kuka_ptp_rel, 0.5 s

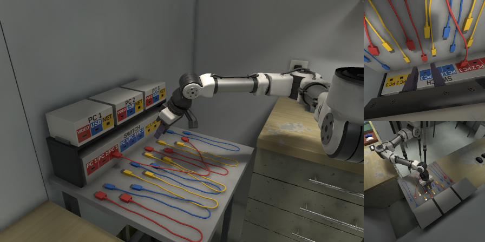R joints 67 87 -91 116 68 -67 42, 786 -47 92, 49 10 -87, -19 98 1, 32. Torso joints 625. Base. Camera 250 507 502, 56 -71 -43, -77 -63 3

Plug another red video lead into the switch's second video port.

PTP_REL {A1 -0.07, A2 -0.60, A3 -0.49, A4 -0.60, A5 -0.58, A6 0.39, A7 -0.43}
SET_torso({t1 1.2})
